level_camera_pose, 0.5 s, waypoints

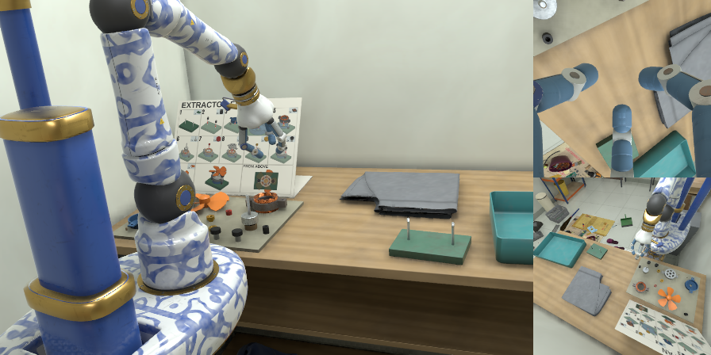R -28 371 1335, 25 89 37, 90 -35 24, 37, tips 0 -31 147, 21 12 147, -21 12 147. Base. Camera 595, -3 32 95, 99 10 0
R493593584525589537590465524037t500500500i500500500m500500500 B500500500

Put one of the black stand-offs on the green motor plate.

R490602581517595524593476528004t500522494i480488490m520488490
